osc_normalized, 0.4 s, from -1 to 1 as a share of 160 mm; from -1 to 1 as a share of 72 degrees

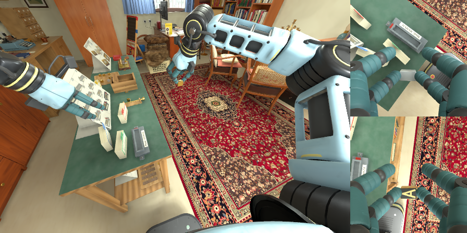R 595 -188 332, 46 9 -88, 19 -98 0, 32, tips 19 -24 131, 19 24 131, -19 18 131, -19 -17 131. L 472 137 331, 30 -36 -88, -77 -63 0, 32, tips 19 24 131, 19 -24 131, -19 -19 131, -19 16 130. Base. Head -18 45. Camera 131 -25 570, 68 -22 -70, -30 -95 0

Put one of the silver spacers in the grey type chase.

[0.000, 0.065, 0.024, -0.006, 0.001, 0.000, 0.42, 0.000, 0.000, 0.000, 0.000, 0.000, 0.000, 0.000, 0.000, 0.000, 0.000, 0.000, 0.000, -0.001, 0.065, 0.004, -0.007, 0.000, 0.000, 0.42, 0.000, 0.000, 0.000, 0.000, 0.000, 0.000, 0.000, 0.000, 0.000, 0.000, 0.000, 0.000, 0.269, -0.734, 0.108, 0.000, 0.000]
